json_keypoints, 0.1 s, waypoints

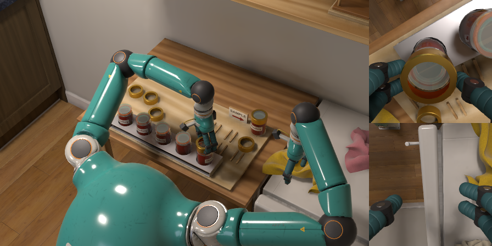R 379 -336 213, 0 0 -100, 100 0 0, 63, tips 0 -41 146, 12 40 146, -12 40 147. L 395 -12 123, 0 -2 -100, 53 85 -1, 50, tips 0 33 145, 12 -34 147, -12 -34 147. Base. Camera -513 -597 1383, 55 40 -73, 56 -83 -4
{"right": {"points": [379.0, -336.3, 332.6, 337.0, -335.9, 212.7, 420.2, -336.2, 212.5], "thumb": [0.0, -40.7, 145.8], "index": [11.5, 39.6, 146.4], "middle": [-11.5, 39.5, 146.5]}, "left": {"points": [394.2, -9.9, 243.2, 413.3, 18.0, 122.8, 376.0, -41.5, 123.6], "thumb": [0.0, 33.1, 145.0], "index": [11.5, -34.5, 146.6], "middle": [-11.5, -33.9, 146.8]}, "base": [0.0, 0.0, 0.000]}

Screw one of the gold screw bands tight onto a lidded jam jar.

{"right": {"points": [379.2, -336.9, 332.5, 337.1, -336.5, 212.6, 420.5, -336.8, 212.4], "thumb": [0.0, -41.0, 145.8], "index": [11.5, 39.5, 146.4], "middle": [-11.5, 39.9, 146.6]}, "left": {"points": [394.2, -10.6, 239.2, 409.6, 12.0, 119.0, 379.7, -35.4, 119.4], "thumb": [0.0, -0.3, 132.3], "index": [11.5, -5.4, 138.6], "middle": [-11.5, -5.9, 138.9]}, "base": [-0.5, -0.4, 0.000]}
